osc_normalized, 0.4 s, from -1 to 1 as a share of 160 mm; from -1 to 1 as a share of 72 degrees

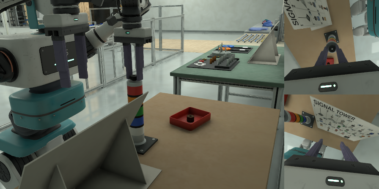R 366 -190 1088, 0 0 -100, 17 -99 0, 76. L 404 67 1033, 0 0 -100, -99 16 0, 35. Base. Camera 837 -693 1265, -45 83 -33, 89 46 -4

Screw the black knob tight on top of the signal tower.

[0.000, 0.000, 0.000, 0.000, 0.000, 0.000, -0.19, 0.000, 0.000, 0.000, -0.004, 0.001, 0.668, 0.45, 0.000, 0.000, 0.000]
